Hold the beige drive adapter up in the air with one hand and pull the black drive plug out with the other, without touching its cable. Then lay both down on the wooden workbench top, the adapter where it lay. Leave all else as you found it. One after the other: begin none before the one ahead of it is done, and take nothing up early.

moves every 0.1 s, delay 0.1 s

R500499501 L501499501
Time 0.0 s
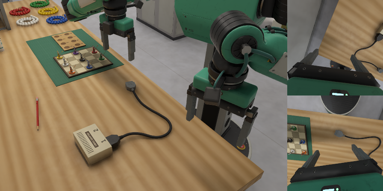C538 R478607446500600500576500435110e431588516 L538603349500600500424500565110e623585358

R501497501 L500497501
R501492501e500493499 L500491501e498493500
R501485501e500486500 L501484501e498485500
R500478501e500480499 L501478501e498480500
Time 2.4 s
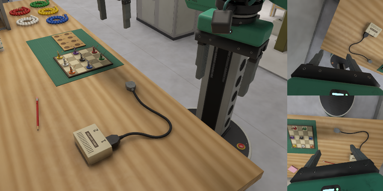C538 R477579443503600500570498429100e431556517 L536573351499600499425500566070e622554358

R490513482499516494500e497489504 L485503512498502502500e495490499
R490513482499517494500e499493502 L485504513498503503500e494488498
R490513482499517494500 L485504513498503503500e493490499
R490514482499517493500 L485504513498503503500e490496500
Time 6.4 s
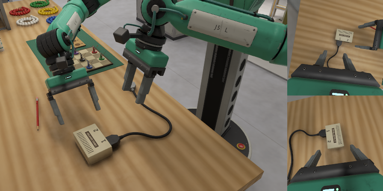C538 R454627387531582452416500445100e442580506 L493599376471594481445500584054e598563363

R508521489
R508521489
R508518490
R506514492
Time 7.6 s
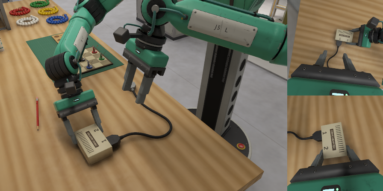C538 R459640380531582452416500446070e449586499 L493599376471594481445500584054e598563363

R501499500500500501490
R501499500500500501490
R501499500500500500490
hold
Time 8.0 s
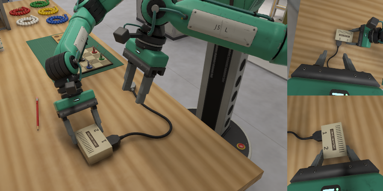C538 R459640380531582452416500446070e449586498 L493599376471594481445500584054e598563363

R501499501
hold
hold
R501492501 L498501501
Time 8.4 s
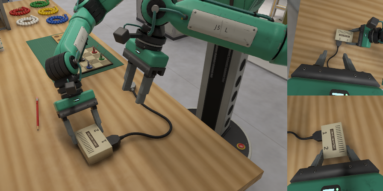C538 R459640380531582452416500446070e449586498 L493599376471594481445500584054e598563363

R502484501 L494503501
R502475502 L490505502
R503469503 L487506503
R503465503 L486507503
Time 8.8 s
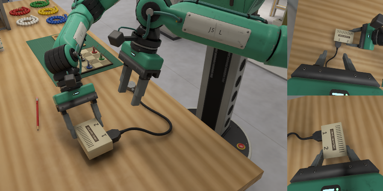C538 R459635380531582452416500446070e447584499 L490601376471594482445500584054e595563364

R503465503 L486508503
R503470502 L489507502
R503476501 L492505502
R502487501 L496502501
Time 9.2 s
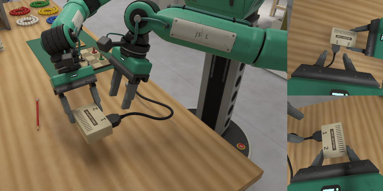C538 R460620381531582452416500446070e444578500 L483605377471594481445500584054e590565366

hold
hold
hold
hold
L498509498500501500500
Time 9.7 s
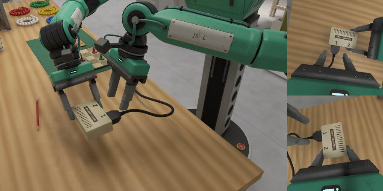C538 R460618381531582452416500446070e443577500 L483605377471594481445500584054e589565367

L495520496
L494523496499501500500
R501498501 L494520496
L496514497500500500500
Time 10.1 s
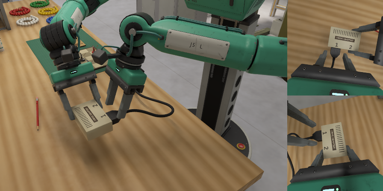C538 R460618381531582452416500446070e443577500 L481612376471594481446500584054e588568368

L499509499
L500504500
hold
hold
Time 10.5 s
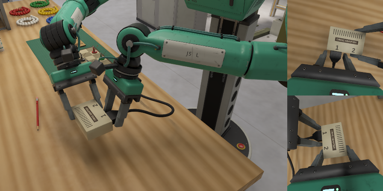C538 R460618381531582452416500446070e443577500 L479617375471594481446500584054e587570369

L501499501500500500460
L501500501500500500460
L501500501500500500460
L501499500500500500490
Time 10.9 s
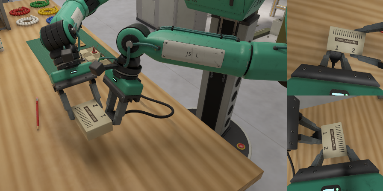C538 R460618381531582452416500446070e443577500 L479618375471594481446500584035e587570369

L501499500500500500490
L501499500500500500490
hold
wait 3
L504499503
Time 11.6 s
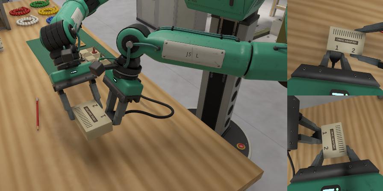C538 R460618381531582452416500446070e443577500 L479618375471594482446500584035e587571369

L507499505e503498498
L510499507
L511499508
L513500509
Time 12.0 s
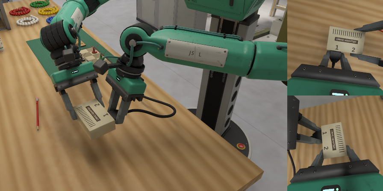C538 R462618381534582453418501443070e443577500 L481617376471594481446500584035e588570368

L514500510
L514499510
R501499501499501500500 L511498507
R501499501 L507499504
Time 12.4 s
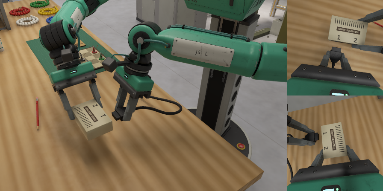C538 R460618381531582452416500446070e443577500 L486618379471594481446500584035e592571368

L503499502
hold
hold
R500506500 L500507501
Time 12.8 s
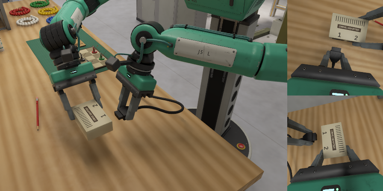C538 R460618381531582451416500446070e443577500 L487618380471594482446500584035e593571367

R499515499 L499517500
R498524499 L498526500
R498528499 L498531499
R499529500 L499532500e499512506
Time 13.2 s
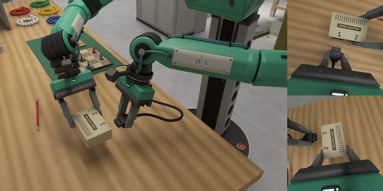C538 R459626380532582452416501446070e445580500 L486627380472594482446500584035e593575369

R499525500 L500529500
R500521500 L500523500
R501516500 L501518501
R501511501 L501511501
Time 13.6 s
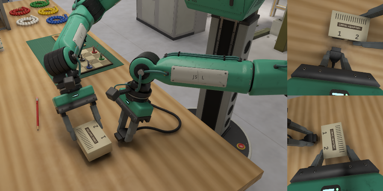C538 R459637380532582452416500446070e448584499 L486639379471594482446500584035e593580371

R501506501 L501507501
hold
L501500501
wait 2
R501499501500500500522 L501500500500500501519
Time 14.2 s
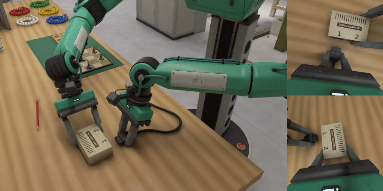C538 R459640380531582452416500446070e449586498 L486642379472594482446500584035e593582372

hold
hold
hold
R500495502 L501494500
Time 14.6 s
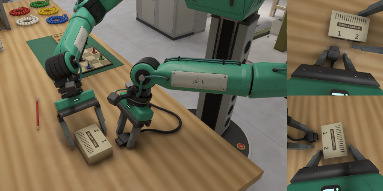C538 R459640380531582452416500446092e449586498 L486642379471594482446500584054e593582372

R498486504 L501485501
R496475507 L501474502
R496467510 L502466502
R494462511 L504461503e498481492
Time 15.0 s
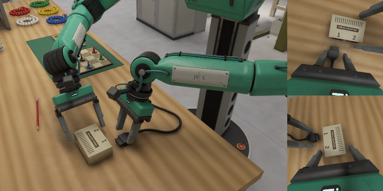C538 R458635381531582451416500446092e447584500 L486636379471594482446500584054e593580371

R494459511 L504458503
R495463510 L504461503
R496469509 L504468503
R497479506 L503478502
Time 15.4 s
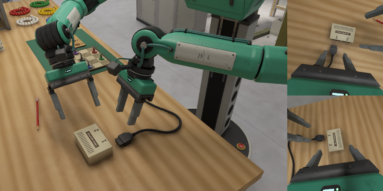C538 R455618386531582451416500446092e441577505 L487619380471594481446500584054e594572368

L502490501
R501498501
hold
R501499501
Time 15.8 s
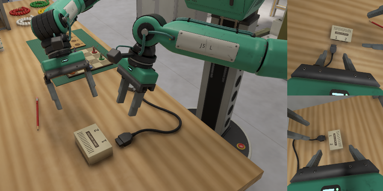C538 R454613387532582451416500446092e440575506 L488613381471594482446500584054e594570367

hold
hold
hold
hold
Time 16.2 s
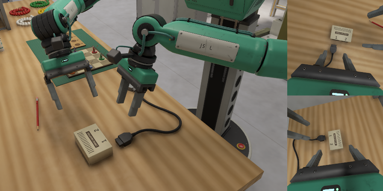C538 R454613387532582452416500446092e440575506 L488614381471594482446500584054e594570367

hold
hold
hold
hold
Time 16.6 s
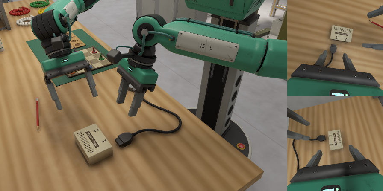C538 R454613387532582452416500446092e440575506 L488614381471594482446500584054e594570367

done
